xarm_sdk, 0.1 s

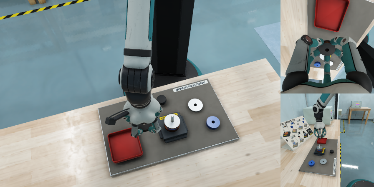R 666 -9 138, 0 0 -100, -95 31 0, 41, tips 0 -29 146, 27 -9 146, 17 23 146, -17 23 146, -27 -9 146. Camera 982 79 833, -52 -14 -84, -14 99 -8
arm.set_servo_cartesian([666.1, -9.5, 138.4, 179.9, 0.1, -107.8])
arm.set_gripper_position(221)
arm.move_thumb(0.0, -29.4, 145.8)
arm.move_index(26.8, -9.0, 146.3)
arm.move_middle(17.0, 22.6, 146.0)
arm.move_ring(-16.8, 22.6, 145.9)
arm.move_little(-27.3, -8.7, 146.0)

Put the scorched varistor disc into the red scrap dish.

arm.set_servo_cartesian([688.8, -50.4, 124.4, 180.1, 0.1, -111.5])
arm.set_gripper_position(143)
arm.move_thumb(0.0, -14.3, 138.7)
arm.move_index(4.2, -1.5, 134.1)
arm.move_middle(2.6, 4.6, 134.5)
arm.move_ring(-3.2, 4.4, 134.3)
arm.move_little(-5.9, -2.2, 134.7)
